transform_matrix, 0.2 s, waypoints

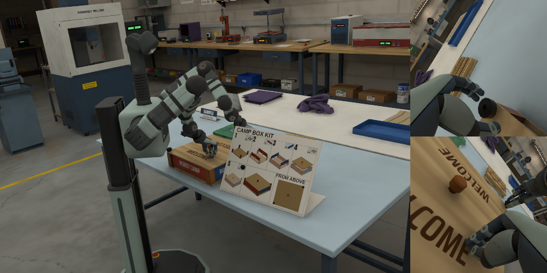R 317 75 905, 1 0 -100, 82 57 1, 0, tips 9 35 101, 19 39 104, 4 43 105, -9 35 51. L 526 162 915, 0 0 -100, -88 -47 0, 46, tips 13 -10 104, 20 -68 105, 6 -69 105, -8 -34 55. Base. Camera 480 -1581 1613, -10 93 -34, 99 7 -10
right matrix: -0.573 0.820 0.006 0.317 0.820 0.573 0.004 0.075 -0.001 0.007 -1.000 0.905; gripper: 0.000; thumb: 0.009 0.035 0.101; index: 0.019 0.039 0.104; middle: 0.004 0.043 0.105; ring: -0.009 0.035 0.051
left matrix: 0.475 -0.880 0.003 0.526 -0.880 -0.475 0.003 0.162 -0.001 -0.004 -1.000 0.915; gripper: 0.046; thumb: 0.013 -0.010 0.104; index: 0.020 -0.068 0.105; middle: 0.006 -0.069 0.105; ring: -0.008 -0.034 0.055
base: 0.000 0.000 0.000

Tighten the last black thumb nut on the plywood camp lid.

right matrix: -0.573 0.819 0.002 0.317 0.819 0.573 0.002 0.074 0.000 0.002 -1.000 0.903; thumb: 0.008 0.036 0.101; index: 0.020 0.040 0.104; middle: 0.004 0.044 0.105; ring: -0.009 0.035 0.050
left matrix: 0.492 -0.870 0.001 0.526 -0.870 -0.492 0.001 0.163 0.000 -0.002 -1.000 0.913; gripper: 0.047; index: 0.020 -0.069 0.105
